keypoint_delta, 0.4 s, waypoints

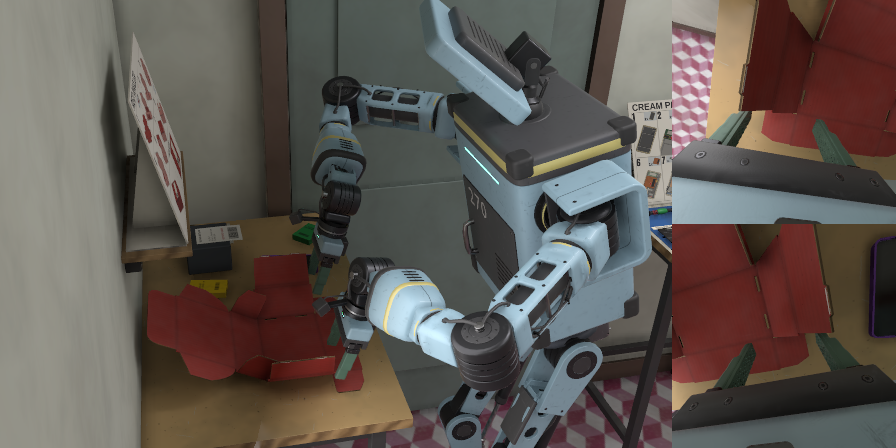R -45 1012 1511, -29 95 -12, -17 7 98, 84. L 6 1012 1234, -31 95 3, -17 -9 98, 85. Base. Camera 1089, 0 50 87, 100 0 0

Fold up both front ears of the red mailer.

R499523488505498477498503517 L495523511497499520504503484 B500500500
